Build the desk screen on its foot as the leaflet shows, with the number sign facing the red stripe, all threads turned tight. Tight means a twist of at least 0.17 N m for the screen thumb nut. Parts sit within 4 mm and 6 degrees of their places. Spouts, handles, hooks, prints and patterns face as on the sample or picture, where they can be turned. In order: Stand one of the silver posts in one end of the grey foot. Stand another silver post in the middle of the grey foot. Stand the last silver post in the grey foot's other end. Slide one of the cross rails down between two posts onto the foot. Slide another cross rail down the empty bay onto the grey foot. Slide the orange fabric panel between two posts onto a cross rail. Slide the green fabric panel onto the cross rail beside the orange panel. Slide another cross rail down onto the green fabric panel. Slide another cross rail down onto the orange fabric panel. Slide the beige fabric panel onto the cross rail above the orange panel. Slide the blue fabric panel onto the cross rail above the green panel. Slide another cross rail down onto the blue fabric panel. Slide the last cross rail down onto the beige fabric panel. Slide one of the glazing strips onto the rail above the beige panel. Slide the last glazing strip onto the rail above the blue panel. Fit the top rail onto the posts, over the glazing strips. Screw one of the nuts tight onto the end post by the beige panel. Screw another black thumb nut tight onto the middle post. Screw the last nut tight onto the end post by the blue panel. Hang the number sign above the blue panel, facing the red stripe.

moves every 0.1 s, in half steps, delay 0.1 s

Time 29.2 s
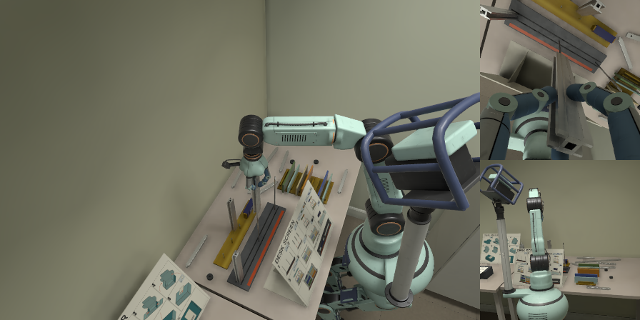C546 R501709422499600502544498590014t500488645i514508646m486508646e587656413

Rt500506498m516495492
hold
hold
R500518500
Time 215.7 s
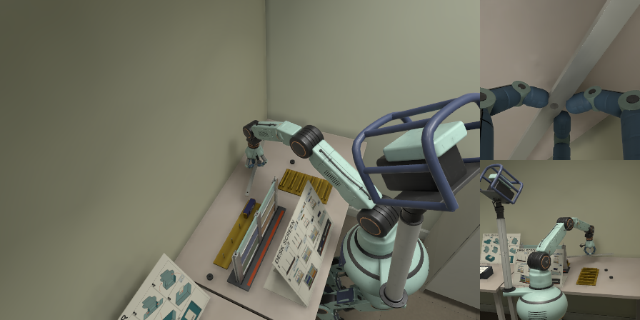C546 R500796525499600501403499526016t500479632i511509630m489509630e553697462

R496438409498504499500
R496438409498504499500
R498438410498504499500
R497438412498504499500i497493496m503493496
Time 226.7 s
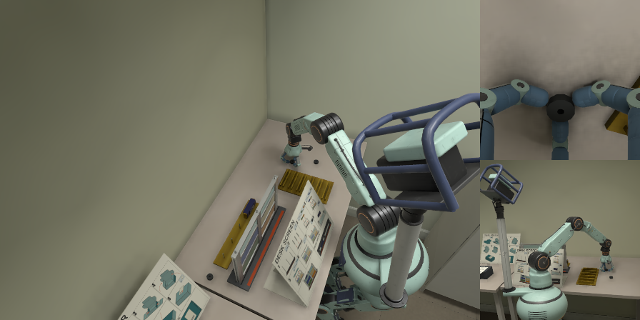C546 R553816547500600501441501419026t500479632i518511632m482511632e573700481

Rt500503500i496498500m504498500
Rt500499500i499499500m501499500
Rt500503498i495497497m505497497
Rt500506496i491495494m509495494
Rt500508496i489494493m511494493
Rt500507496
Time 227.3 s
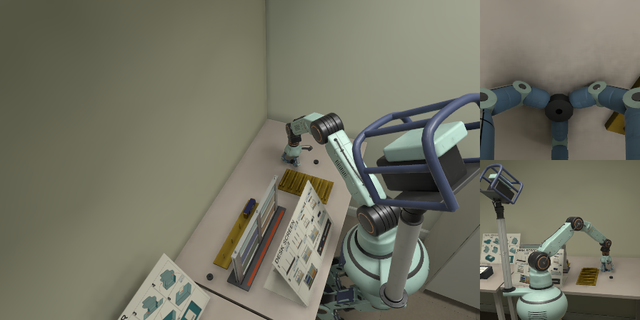C546 R553816547500600501441501419022t500480632i516509631m484509631e573700481

hold
hold
R498486496
R496466492
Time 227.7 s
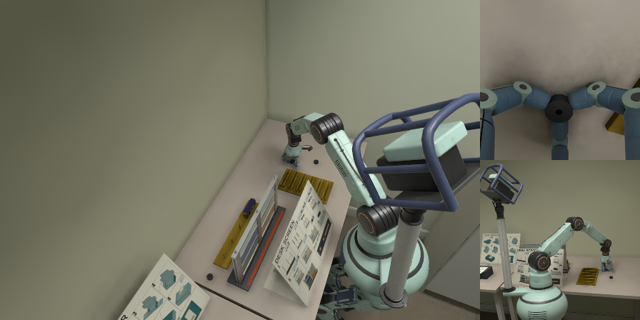C546 R553816546500600501441501419021t500481631i516509631m484509631e573700480

R490444476500496500500
R483432458500494500500
R479428443500494500500
R476428434500492500500
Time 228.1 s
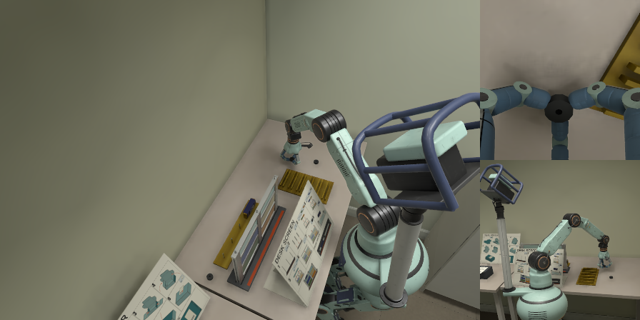C546 R551804540500600501444501417021t500481631i516509631m484509631e573688472

R474426430498490499500
R471426430498490499500
R471428430497492500500
R473428431497492500500
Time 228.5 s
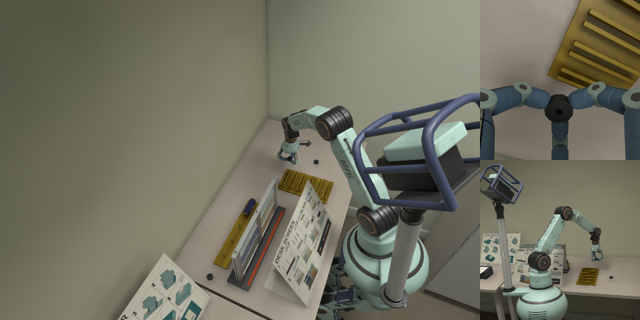C546 R546790527500600502449501414021t500481631i516509631m484509631e573677461

R473428431500492500500
R474428430500492500500
R474428430498492499500
R473428431498490499500
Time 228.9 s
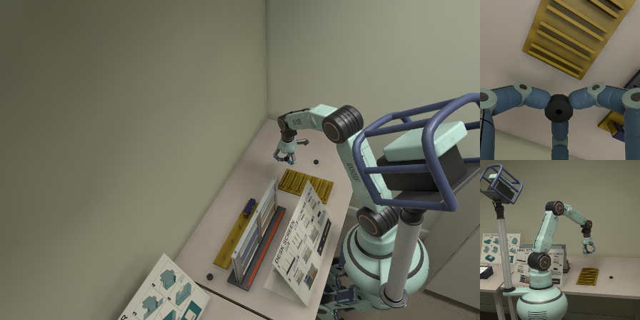C546 R539772509499600502455501411021t500481631i516509631m484509631e577665442

R471430430498490499500
R472432429497490500500
R472434426497492500500
R470436425500492500500
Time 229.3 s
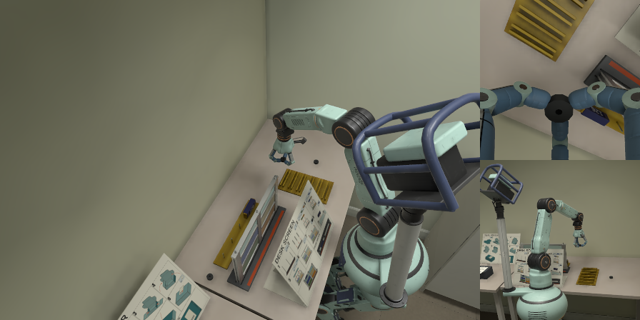C546 R534759496500600501461501408021t500481631i516509631m484509631e581660432

R470442422500490500500
R469450419498490499500
R468474418498490499500
R469500423499490502500
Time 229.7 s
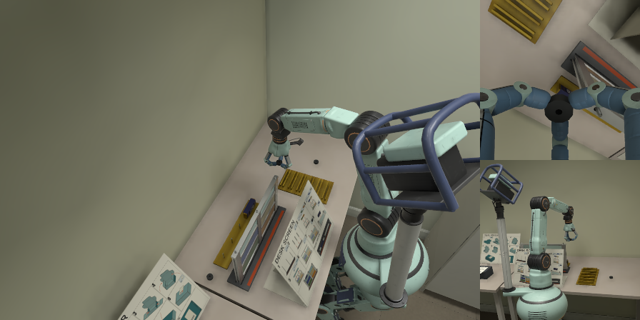C546 R526745476500600502468502405021t500481631i516509631m484509631e587655420

R478520448499492502500
R490528476
R496520492
R498508499
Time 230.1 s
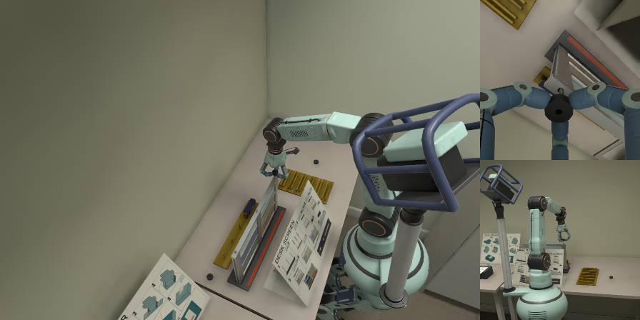C546 R522749466500600502472502404021t500481631i516509631m484509631e588655418

hold
hold
Ri491495494m509494494
R502504501
R503508500
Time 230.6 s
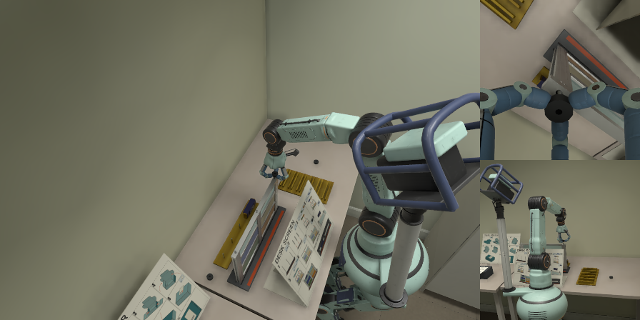C546 R522750466499600501472501404021t500481631i516509631m484509631e587655419

R501510498
R500510500
R499512502
R500512500
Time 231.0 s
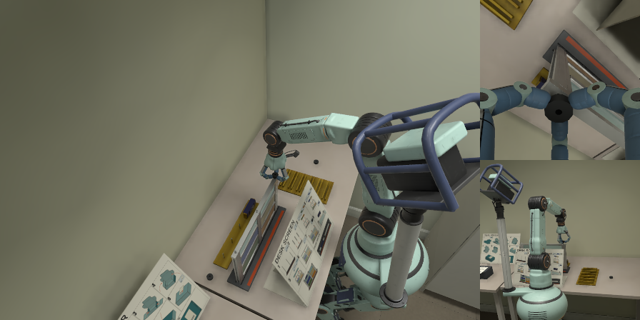C546 R522752466499600501472501404021t500481631i516509631m484509631e587655419

R500498500
hold
hold
hold
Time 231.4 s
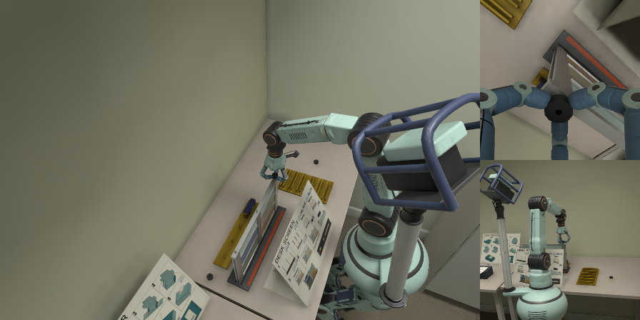C546 R522752466499600501472501404021t500481631i516509631m484509631e587655419

hold
hold
R502490501
R502484501
R500488500
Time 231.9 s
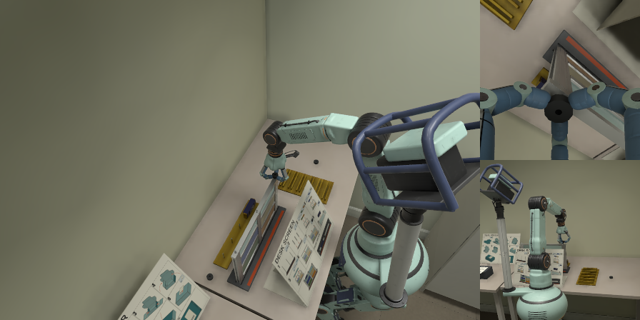C546 R522751466499600501472501404021t500481631i516509631m484509631e587655418

hold
hold
hold
R500502500500500503500
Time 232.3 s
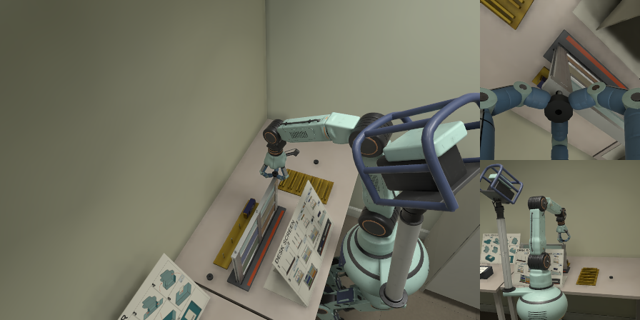C546 R522750466499600501472501404021t500481631i516509631m484509631e587655418

R498506499502500504500
R498510499505500503500
R498512499
R500512500i492494495
